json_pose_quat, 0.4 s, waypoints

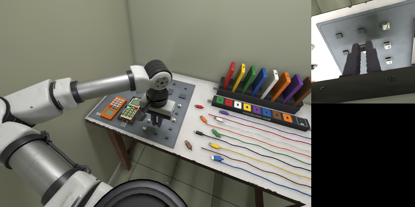R 555 -104 56, 0 0 -100, 60 80 0, 11. Base. Camera 247 -20 513, 66 -17 -74, -25 -97 0
{"arm": {"position": [0.555, -0.104, 0.056], "rotation": [0.000, -0.315, -0.949, 0.001], "gripper": 0.011}, "base": [0.000, 0.000, 0.000]}

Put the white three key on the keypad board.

{"arm": {"position": [0.634, -0.052, 0.056], "rotation": [0.000, -0.314, -0.949, -0.001], "gripper": 0.009}}
